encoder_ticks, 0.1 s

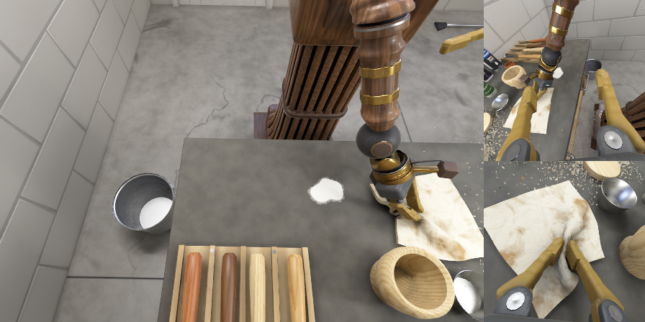R joints 107 -16 14 75 -67 20 -147, 591 72 851, 43 60 -68, 81 -59 -1, 4. L joints 121 69 52 137 101 11 -10, 389 107 1062, 34 -84 -43, -92 -39 4, 100. Torso joints 406. Camera 753 -300 1378, -46 0 -89, -2 100 1
3264,1871,2205,2899,1290,2276,381,4,3421,2829,2636,3612,3198,2172,1932,100,406

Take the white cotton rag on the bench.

3325,1894,2210,2970,1296,2290,370,2,3423,2829,2635,3612,3196,2173,1936,100,406
